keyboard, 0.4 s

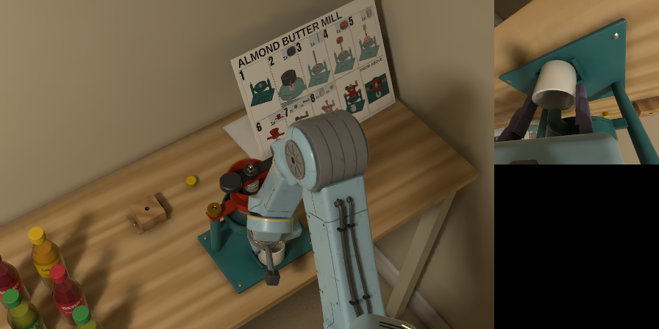R 34 1201 720, -8 98 20, -92 0 -39, 57. Base. Camera 2062, 1 79 62, 100 -1 0

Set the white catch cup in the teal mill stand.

> z12
